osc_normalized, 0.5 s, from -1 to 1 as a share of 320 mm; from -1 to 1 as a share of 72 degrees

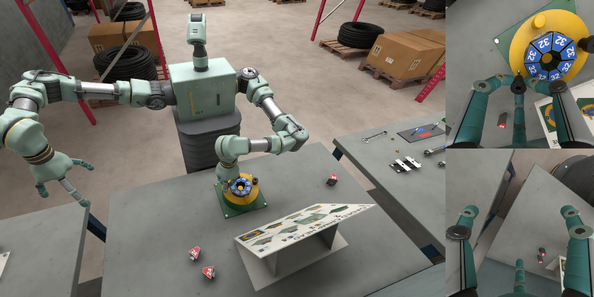R 385 -521 1153, 0 0 -100, 0 100 0, 142, tips 0 -82 147, 71 41 147, -71 41 147. L 415 -11 974, -1 -2 -100, -4 100 -1, 20, tips 0 16 145, 17 -10 146, -16 -10 146. Base. Camera 860 -168 1702, -65 21 -73, 30 95 0

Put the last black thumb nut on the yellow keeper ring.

[0.000, 0.000, 0.000, 0.000, 0.000, 0.000, -1.00, 0.000, 0.000, 0.000, 0.000, 0.000, 0.000, 0.000, 0.000, 0.000, -0.004, -0.003, -0.039, 0.009, 0.001, 0.144, 0.63, 0.000, 0.000, 0.000, 0.000, 0.000, 0.000, 0.000, 0.000, 0.000, 0.000, 0.000, 0.000]
